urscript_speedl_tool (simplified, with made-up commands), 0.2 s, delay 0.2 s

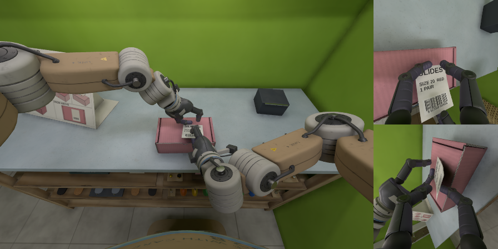R 22 409 290, -20 49 85, 10 87 -48, 14, tips 0 -15 146, 0 15 147. L 26 437 385, 46 85 27, 88 -48 -1, 15, tips 0 17 146, 0 -15 146. Base. Head 0 50. Camera 532, 0 77 64, 100 0 0

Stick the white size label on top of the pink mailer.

right: speedl(in_tool([0.019, 0.000, -0.001, 0.00, 0.00, 0.00]), a=5)
right: rq_move(228)
right: set_thumb([0.000, 0.000, 0.000])
right: set_index([0.000, 0.000, 0.000])
left: speedl(in_tool([0.000, 0.000, 0.000, 0.00, 0.00, 0.00]), a=5)
left: rq_move(158)
left: set_thumb([0.000, 0.000, 0.000])
left: set_index([0.000, 0.000, 0.000])
set_base([0.000, 0.000, 0.00])
set_head([0.00, 0.00])
